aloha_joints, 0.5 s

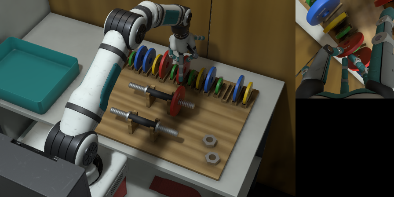R joints 2 54 69 0 45 -92, 782 -21 144, 21 0 -98, 1 100 0, 20, tips 0 -18 147, 109 -35 133, 11 15 147, -10 15 147, -113 -37 129. Torso joints 737. Base. Camera -482 -537 1354, 60 33 -73, 45 -89 -3
[0.032, 0.941, 1.209, 0.009, 0.781, -1.603, 0.13, 0.000, -0.018, 0.147, 0.109, -0.035, 0.133, 0.011, 0.015, 0.147, -0.010, 0.015, 0.147, -0.113, -0.037, 0.129, 0.737, 0.000, 0.000, 0.000]

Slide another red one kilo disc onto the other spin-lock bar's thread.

[0.032, 0.958, 1.210, 0.009, 0.762, -1.603, 0.00, 0.000, -0.008, 0.144, 0.112, -0.037, 0.130, 0.005, 0.007, 0.144, -0.004, 0.006, 0.144, -0.112, -0.036, 0.130, 0.737, 0.000, 0.000, 0.000]
